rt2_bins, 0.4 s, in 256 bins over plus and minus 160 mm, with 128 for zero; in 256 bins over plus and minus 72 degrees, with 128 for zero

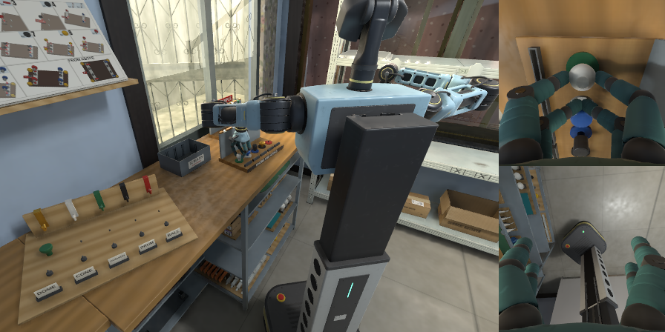R 347 -301 271, 0 0 -100, -68 -73 0, 112, tips 19 -66 131, 19 66 131, -19 66 131, -19 -66 131. L 537 279 62, 0 0 -100, 72 70 0, 25, tips 19 21 130, 19 -20 131, -19 -5 126, -19 6 126. Base. Camera -593 416 676, 84 -13 -52, -16 -99 0

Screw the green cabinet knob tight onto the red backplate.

0 128 128 128 128 128 128 0 128 128 128 128 128 128 128 128 128 128 128 128 116 126 128 128 128 38 231 128 128 128 128 128 128 128 128 128 128 128 128 128 128 128
